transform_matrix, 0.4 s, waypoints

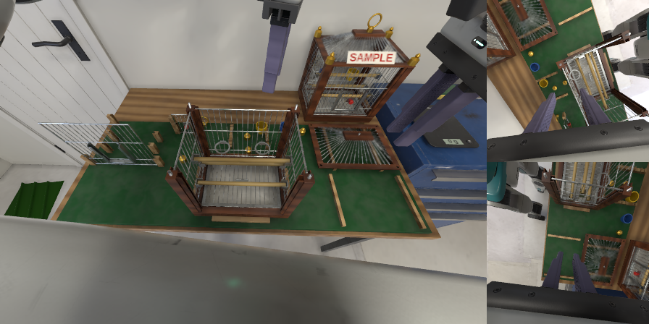R 397 -256 1102, 0 0 -100, 100 9 0, 23. L 497 -9 1134, 1 4 -100, -99 17 0, 56. Base. Head 7 57. Camera 139 8 1350, 54 7 -84, 12 -99 0
right matrix: -0.092 0.996 -0.002 0.397 0.996 0.092 0.001 -0.256 0.001 -0.002 -1.000 1.102; gripper: 0.023
left matrix: -0.170 -0.985 0.005 0.497 -0.985 0.170 0.039 -0.009 -0.039 0.002 -0.999 1.134; gripper: 0.056
base: 0.000 0.000 0.000
head: 0.122 0.999

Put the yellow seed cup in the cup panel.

right matrix: -0.101 0.995 0.001 0.397 0.995 0.101 0.000 -0.256 0.000 0.001 -1.000 1.103
left matrix: -0.447 -0.894 0.038 0.517 -0.891 0.449 0.064 -0.007 -0.075 -0.005 -0.997 1.142
head: 0.120 0.998
